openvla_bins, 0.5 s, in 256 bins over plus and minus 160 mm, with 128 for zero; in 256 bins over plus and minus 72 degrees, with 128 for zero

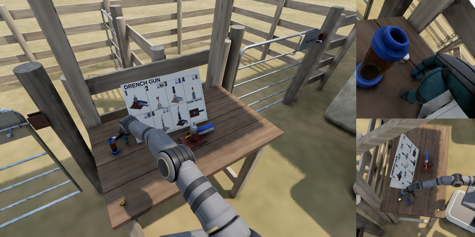R -272 107 901, -2 74 68, -56 -57 61, 39, tips 13 14 104, 18 66 105, 3 66 105. Base. Camera 710, 0 -73 -68

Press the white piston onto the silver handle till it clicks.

115 124 127 119 130 152 125 128 128 128 128 128 128 128 128 128 128 128 128
